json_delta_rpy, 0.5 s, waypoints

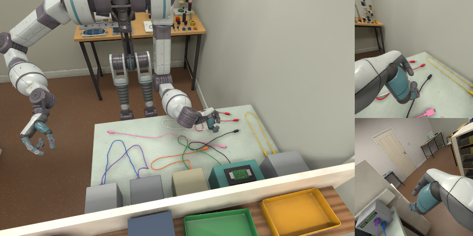R 607 -395 161, 74 51 -44, 57 -82 1, 12, tips 22 35 153, 23 80 155, 8 55 93. L 553 429 67, 28 59 -76, 90 -43 0, 11, tips 24 -36 133, 26 -80 135, 9 -54 92. Base. Camera 1180 28 943, -63 17 -76, 21 98 4

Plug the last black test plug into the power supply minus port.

{"right": {"position": {"x": 0.1, "y": 0.5, "z": -0.1}, "thumb": {"thumb_x": -0.1, "thumb_y": -0.7, "thumb_z": 0.7}, "index": {"index_x": 0.0, "index_y": 0.5, "index_z": 0.1}, "middle": {"middle_x": 0.0, "middle_y": 0.1, "middle_z": 0.1}}, "left": {"position": {"x": 12.9, "y": 70.2, "z": -15.7}, "rotation": {"roll": -10.6, "pitch": 4.8, "yaw": 27.1}, "thumb": {"thumb_x": 0.1, "thumb_y": 0.2, "thumb_z": 0.2}, "index": {"index_x": -0.3, "index_y": -0.1, "index_z": 0.0}, "middle": {"middle_x": 0.0, "middle_y": -0.1, "middle_z": 0.5}}}
